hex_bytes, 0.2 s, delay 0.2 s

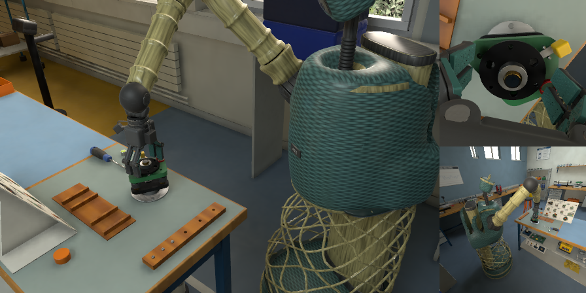R -257 701 1036, 0 100 0, 51 0 86, 101. Base. Camera 805, -2 53 85, 100 3 0

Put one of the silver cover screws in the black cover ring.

7FF8047188007FF7F21A6800800800
